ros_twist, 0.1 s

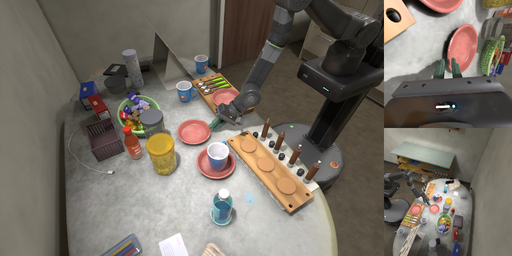R 719 -34 35, 63 -23 -75, 70 -25 67, 16. Base. Camera 1053 553 748, -25 -64 -73, -91 41 -5

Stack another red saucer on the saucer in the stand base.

twist: {linear: {x: 0.029, y: -0.005, z: -0.030}, angular: {x: 0.00, y: 0.00, z: 0.00}}
gripper: {position: 0.016}
cmd_vel: {linear: {x: 0.000, y: 0.000}, angular: {z: 0.00}}
